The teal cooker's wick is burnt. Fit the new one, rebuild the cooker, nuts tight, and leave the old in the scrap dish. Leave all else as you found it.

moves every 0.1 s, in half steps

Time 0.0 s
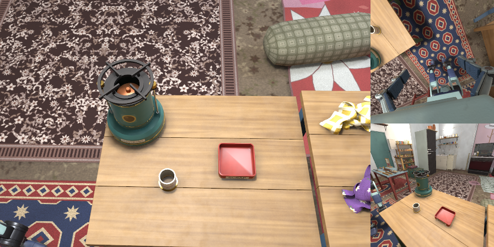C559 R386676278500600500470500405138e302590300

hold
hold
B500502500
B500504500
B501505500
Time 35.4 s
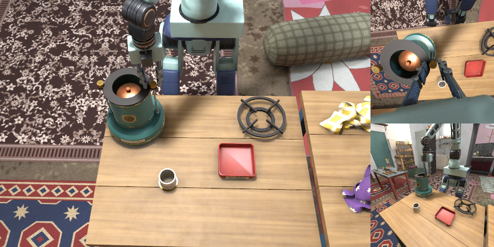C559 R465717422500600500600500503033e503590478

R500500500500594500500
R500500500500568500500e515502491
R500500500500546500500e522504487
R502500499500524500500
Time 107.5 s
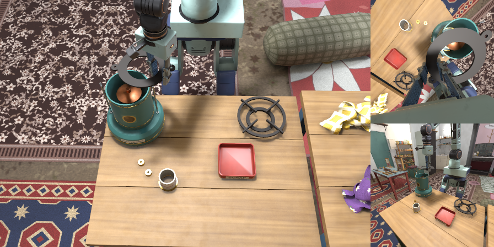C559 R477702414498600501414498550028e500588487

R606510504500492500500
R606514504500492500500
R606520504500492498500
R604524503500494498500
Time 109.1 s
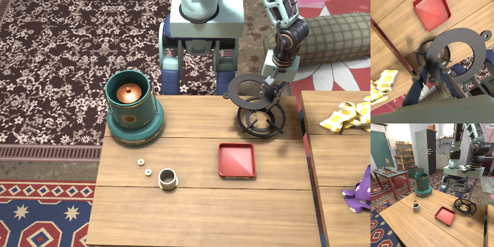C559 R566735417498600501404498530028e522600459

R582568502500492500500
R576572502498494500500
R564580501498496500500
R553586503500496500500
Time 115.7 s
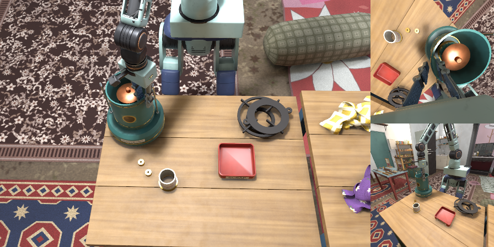C559 R459727411500600501418499557025e486596468

R500500500498500500475
hold
hold
hold
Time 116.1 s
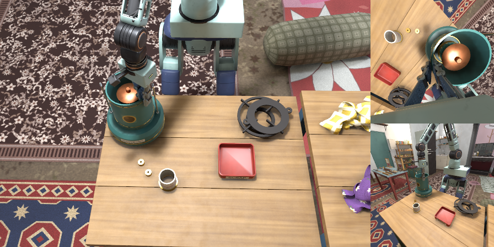C559 R459727411500600500418500558003e486596469

hold
hold
R502496500500500500500
R502482500
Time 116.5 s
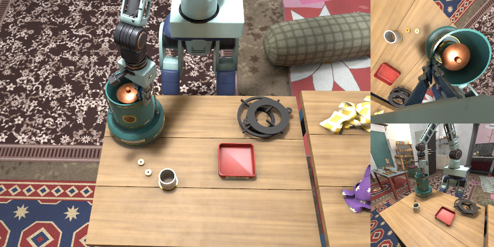C559 R459727412500600500418500558002e486596469

R500464498
R500446498
R498434500
R500426502
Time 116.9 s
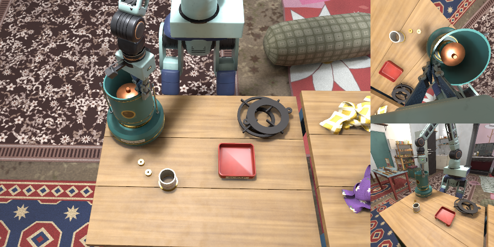C559 R459717411501600499418501558002e489593474

R500420502
R500410500
R500398500
R500394502
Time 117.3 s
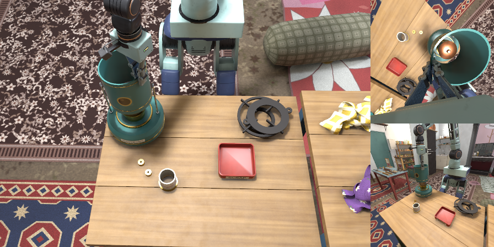C559 R459697411501600500418501558002e494590483

R500394502501500502500
R508406502
R520424501
R549442502
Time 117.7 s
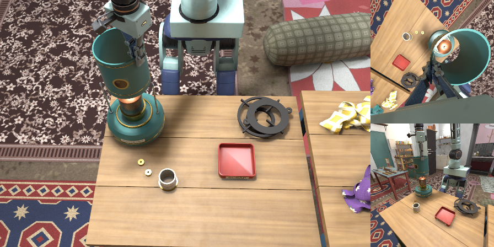C559 R461677412500600500418500558002e499588489

R577456505
R597474506
R605490508
R608504506502500500500
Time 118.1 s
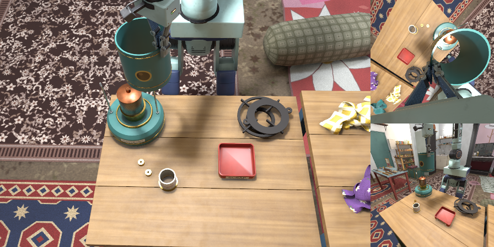C559 R481671412500600500418500558002e505587497

R605516508
R601530507
R597540506
R592550504501500502500
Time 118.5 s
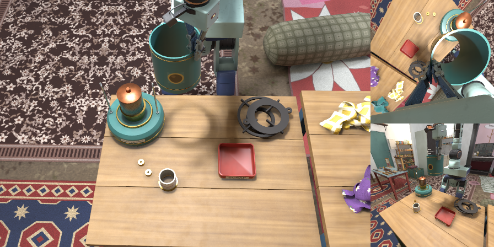C559 R504677414500600500419500558002e507587499

R585562505
R575574504
R563582505
R549590504
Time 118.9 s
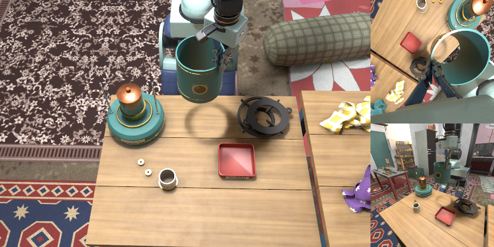C559 R521694415499600501419499558002e507587493

R537596501
R525600500
R512604501
R504606501501500502500e488526415
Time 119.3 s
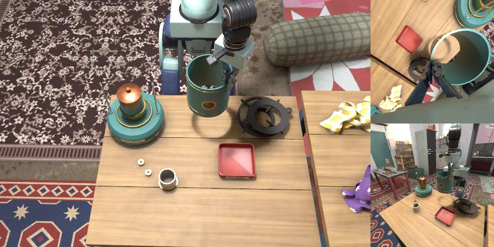C559 R527713415499600501419499558002e506590479

R498604500
R498592500
R500580502
R498560500
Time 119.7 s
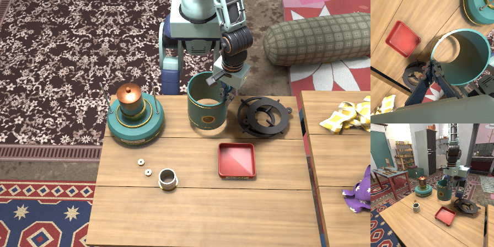C559 R527738415499600501419498558002e505597462

R498544500
R498530500
R500522500
R500512502
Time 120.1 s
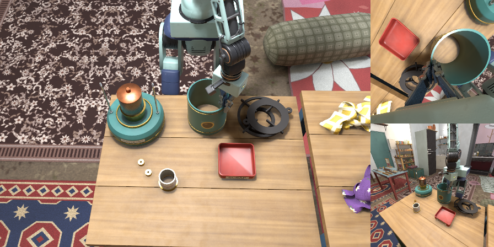C559 R527746415499600501419498558002e506601455

hold
hold
hold
R500498500500500500500
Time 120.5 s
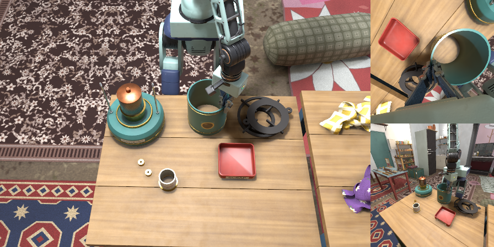C559 R527746415499600501419499558002e506601455

hold
hold
hold
R500500500500500500518
hold
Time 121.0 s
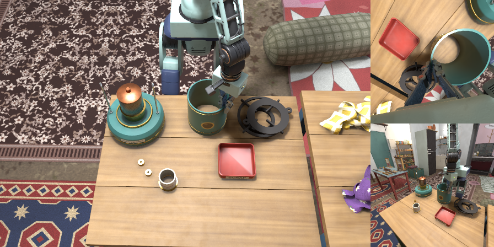C559 R527746415499600500419499558010e506601455

hold
hold
R500494500
R500478500501500502500
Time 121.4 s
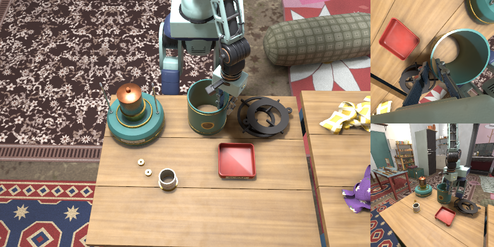C559 R527745415499600501419498558024e506600455

R498456500
R498428500
R489408501
R468404504
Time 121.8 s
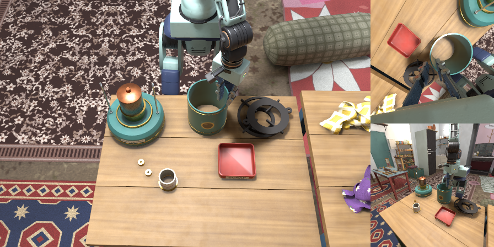C559 R525728415498600501419498558024e505594467

R443414506502498499503
R422426505502496499500
R412440507
R403452507500498500500
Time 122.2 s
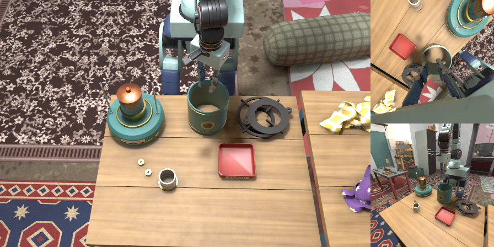C559 R508713417499600501417499556027e503589484

R399460508500498500500
R395466507
R393472506502498500503
R393480508
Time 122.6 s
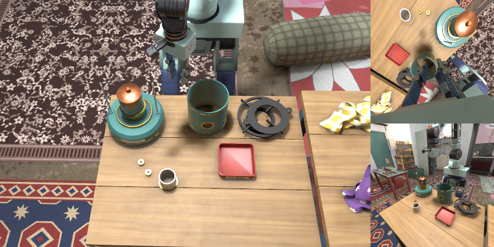C559 R488706418500600501417499555030e502588490

R393488508500498502500
R391494508500496502500
R393504506
R393516506500498500500
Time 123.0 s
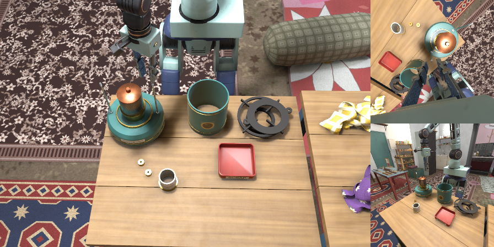C559 R464705420500600501415500553030e496589487

R402528506500498500503
R420544505
R444550502
R470544503e468512482
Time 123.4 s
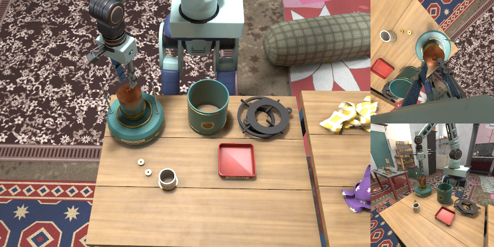C559 R445715422501600501415500553033e487592479

R489530501
R498514501
hold
hold
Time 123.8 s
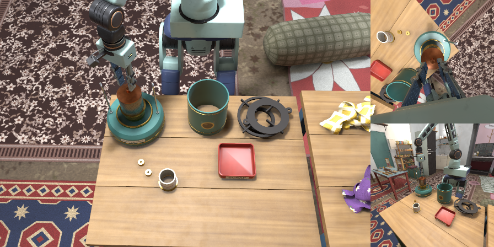C559 R444718422500600501415500553033e484593478

R498514500
R496530501
R498536501
R500530500
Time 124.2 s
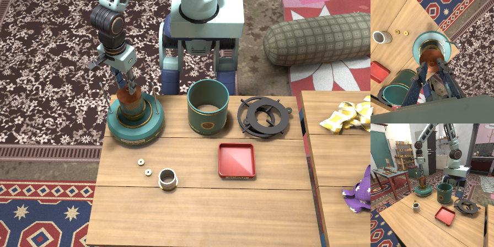C559 R444723422500600501415500553033e482594476

R500518500
hold
hold
R500500500498498500467
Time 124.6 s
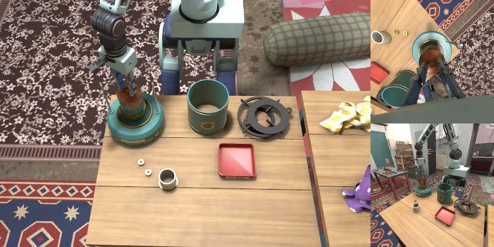C559 R444725422500600500415500553033e481595475

R500500500
R500500500500500500500
hold
hold
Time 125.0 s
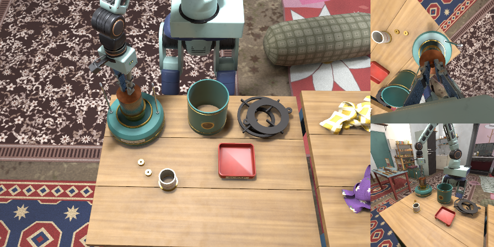C559 R444725422500600500415500552015e481595475

hold
R500496500
R500482500
R502466499
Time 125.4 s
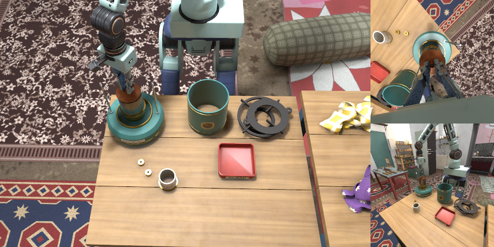C559 R444722422500600500415500552015e481594476

R508458494
R513456481
R530466456
R548482434
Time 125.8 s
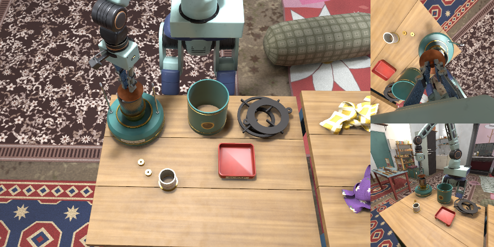C559 R449714415500600500415500552015e485593477

R556506423
R557528421
R553548427
R548564432
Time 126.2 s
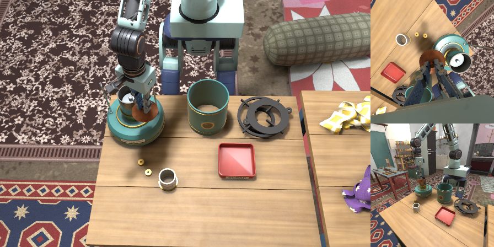C559 R460720400500600501415499552015e484598466

R539576442
R533586452
R525592465
R521600474
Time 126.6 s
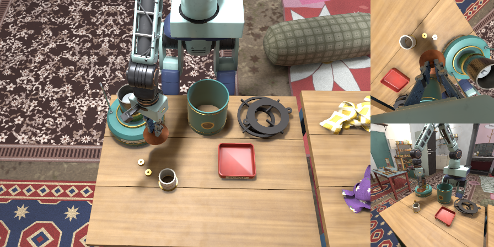C559 R468741389500600501415500552015e482608450

R513602481
R505600489
R503592497
R500578498
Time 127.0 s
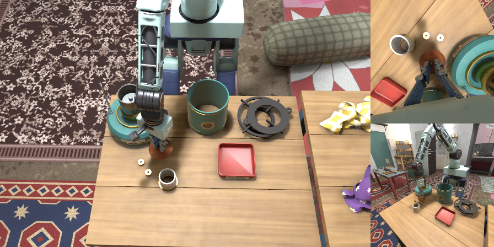C559 R469763386500600501415500552015e480620438

R500558500
R500542500
R500528500
R500524502
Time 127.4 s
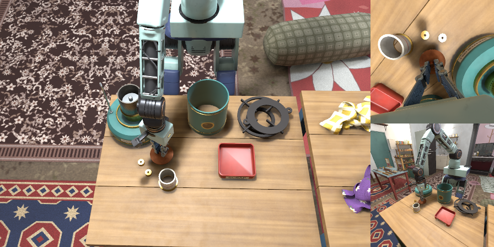C559 R469771386500600500415500552015e479627433

hold
R500504500
hold
hold
R500500500
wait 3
R500500500500500500518
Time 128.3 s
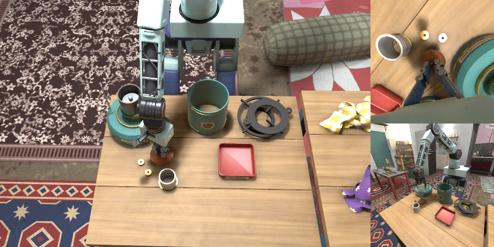C559 R469773387500600500415500552015e479628432

hold
hold
hold
hold
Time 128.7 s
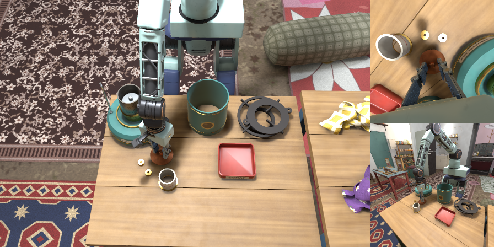C559 R469773387500600500415500552033e479628432

hold
R500494500
R500480500
R500460500500500500503
R500432500
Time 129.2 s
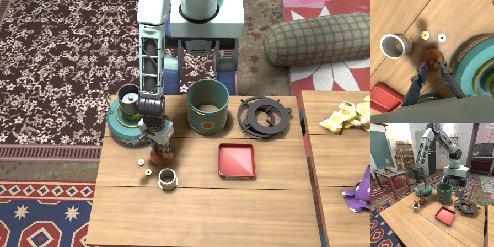C559 R469768386500600500415500552036e480625434

R497412503500500500512
R494402509
R490400514500500500518
R484402523
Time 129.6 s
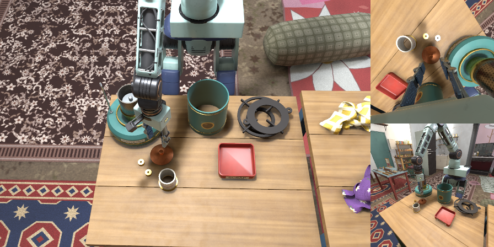C559 R468750388500600499415500552049e482611445

R478404532502500499518
R470412544
R462424554502500500518
R453438565
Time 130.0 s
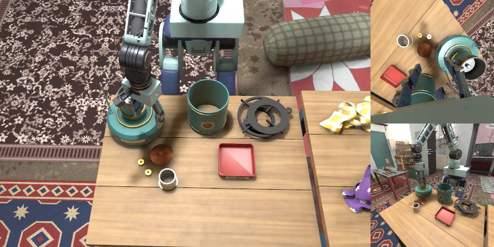C559 R462728398500600500415500552077e484600461

R447456571500502500519
R443476579
R443494579502500499513
R452510566
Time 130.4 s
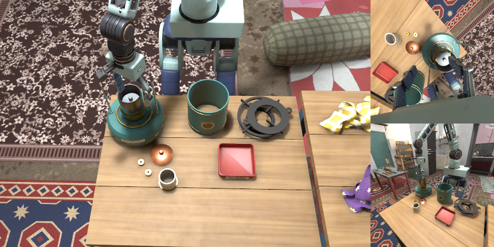C559 R450722414500600499415500552101e483595473

R463522550
R478524532
R488520516
R497512503
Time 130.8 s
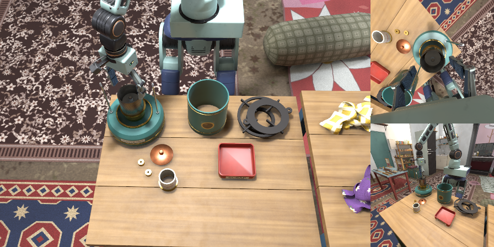C559 R444726422500600500415500553102e481595474

R500504500
R500500500
hold
hold
R500510500
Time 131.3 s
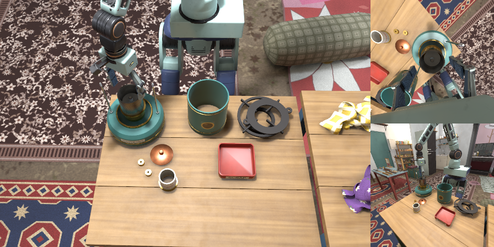C559 R444727422500600500415500552102e481595474

R502522500
R500534498
R500538498
R500532500
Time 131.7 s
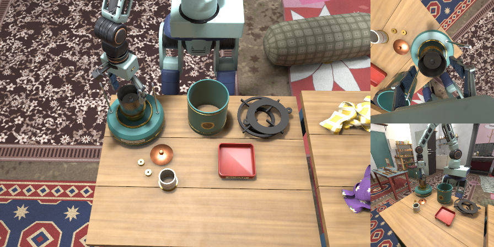C559 R444733422500600500415500552102e478598470

R500522502
R500512500
R500504500
hold
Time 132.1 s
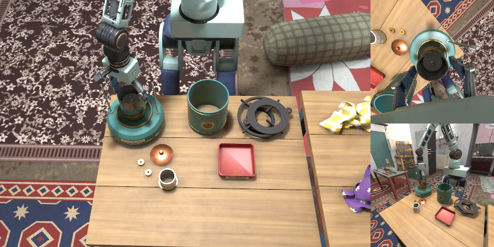C559 R444736422500600500415500552102e477599468

R500498500500500500472
R500500500
hold
hold
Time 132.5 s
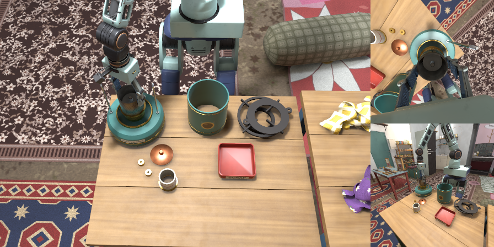C559 R444736422500600500415500552082e477599468

hold
hold
R500498500
R500484500500500500492
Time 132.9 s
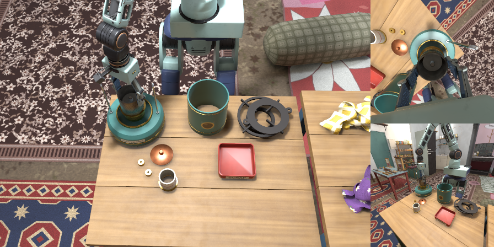C559 R444736422500600500415500552081e477599468

R500466500
R500448502
R500438500
R500432498
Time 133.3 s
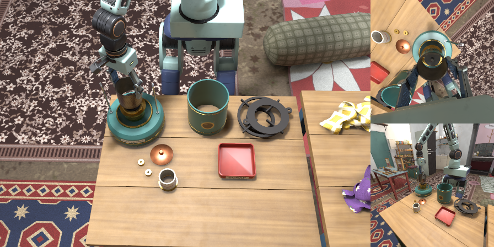C559 R444726422500600500415500553081e481595474

R499436496
R494448484
R488466464
R481494437
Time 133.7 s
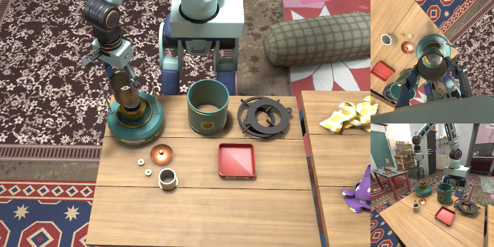C559 R442714416500600500415500552081e484593476

R475520419e458532446
R472540413e450544436
R473554417498500501500
R477564420
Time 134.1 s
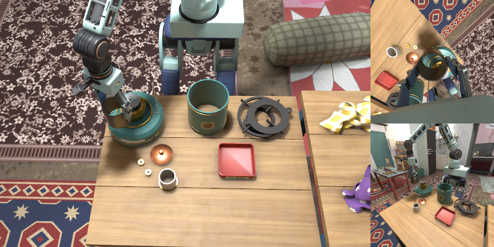C559 R437722400501600501415500552081e474603462

R478572424
R480578433
R482586440
R484594451
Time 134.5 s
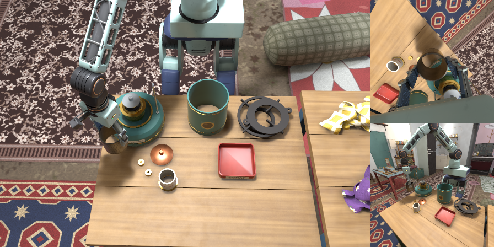C559 R432742384500600501415500552081e467618447

R486596464
R493590480
R498578493
R500560498
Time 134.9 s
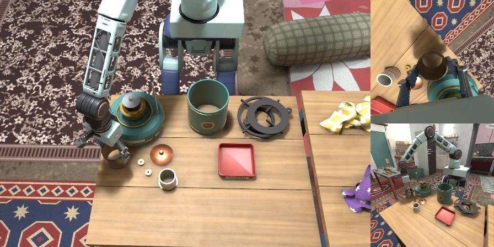C559 R431760380500600501415500552081e462631438

R500544500
R500530500
R500522502
R500514502
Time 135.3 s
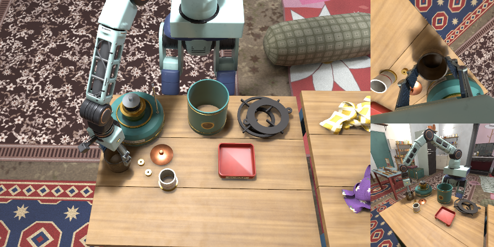C559 R431767380500600500415500552082e461636436

R500504500
hold
hold
R500502500500500500520
hold
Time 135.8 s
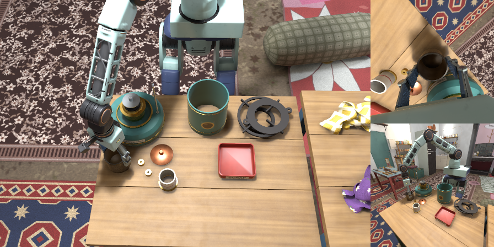C559 R431767380500600500415500552083e461636436

R500500500
hold
hold
hold
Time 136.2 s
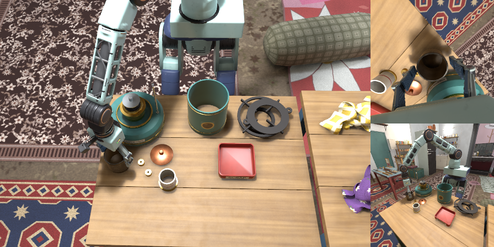C559 R431767380500600500415500552102e461636436

R500492500
R500478500
R500456502
R501434502
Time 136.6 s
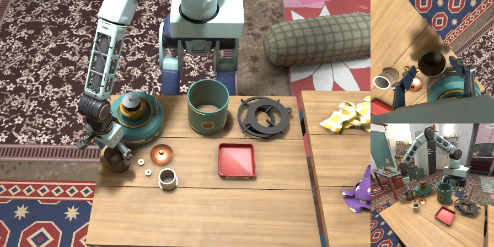C559 R431760380500600500415500552102e462633437

R505420514500500500485
R510418533
R517424556500500500471
R522432569
